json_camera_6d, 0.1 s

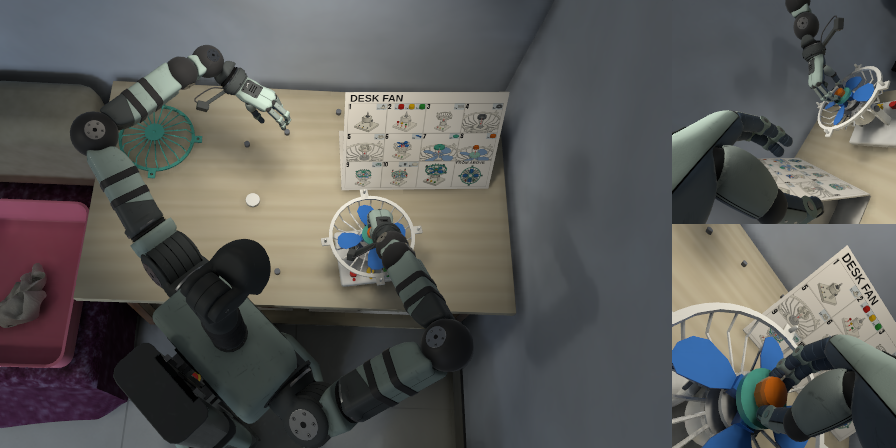R 92 19 1501, -6 34 94, -5 -94 34, 21, tips 11 22 104, 20 56 105, 5 55 105, -8 34 49. L -149 -240 1449, 31 48 82, -86 -23 46, 53, tips 12 -6 104, 20 -72 105, 5 -72 105, -8 -34 55. Base. Camera 1580, 5 -36 -93
{"right": {"position": [0.092, 0.019, 1.501], "rotation": [-0.997, 0.029, -0.072, -0.052, -0.939, 0.340], "gripper": 0.021, "thumb": [0.011, 0.022, 0.104], "index": [0.020, 0.056, 0.105], "middle": [0.005, 0.055, 0.105], "ring": [-0.008, 0.034, 0.049]}, "left": {"position": [-0.149, -0.240, 1.449], "rotation": [-0.407, 0.848, -0.340, -0.858, -0.227, 0.460], "gripper": 0.053, "thumb": [0.012, -0.006, 0.104], "index": [0.020, -0.072, 0.105], "middle": [0.005, -0.072, 0.105], "ring": [-0.008, -0.034, 0.055]}, "base": [0.000, 0.000, 0.000]}

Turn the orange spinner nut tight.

{"right": {"position": [0.090, 0.018, 1.500], "rotation": [-0.909, -0.401, 0.111, 0.414, -0.849, 0.328], "gripper": 0.006, "thumb": [0.015, 0.042, 0.098], "index": [0.019, 0.047, 0.103], "middle": [0.005, 0.046, 0.102], "ring": [-0.008, 0.034, 0.049]}, "left": {"position": [-0.150, -0.241, 1.449], "rotation": [-0.407, 0.848, -0.340, -0.858, -0.227, 0.461], "gripper": 0.053, "thumb": [0.012, -0.007, 0.104], "index": [0.020, -0.073, 0.105], "middle": [0.005, -0.072, 0.105], "ring": [-0.008, -0.034, 0.056]}, "base": [0.000, 0.000, 0.000]}
